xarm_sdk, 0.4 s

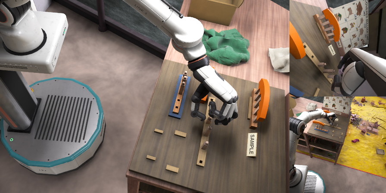R 778 -339 108, -10 -60 -80, 97 -25 7, 13, tips 24 42 155, 25 91 156, 9 62 105, -14 57 94, -30 56 84. Base. Camera 554 -720 838, 1 54 -84, 100 6 5
arm.set_servo_cartesian([777.8, -338.6, 107.6, 175.3, 37.0, 72.5])
arm.set_gripper_position(81)
arm.move_thumb(24.0, 42.0, 155.0)
arm.move_index(24.6, 91.0, 156.1)
arm.move_middle(9.1, 61.7, 104.8)
arm.move_ring(-14.1, 56.9, 93.8)
arm.move_little(-30.2, 55.6, 84.1)
base.move(0.0, 0.0, 0.0)

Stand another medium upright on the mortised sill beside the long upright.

arm.set_servo_cartesian([787.3, -355.0, 99.1, 174.8, 37.2, 73.0])
arm.set_gripper_position(83)
arm.move_thumb(23.5, 41.3, 154.7)
arm.move_index(24.7, 91.1, 155.6)
arm.move_middle(9.0, 61.9, 105.1)
arm.move_ring(-14.2, 56.8, 93.8)
arm.move_little(-29.8, 55.4, 84.1)
base.move(0.0, 0.2, 0.0)
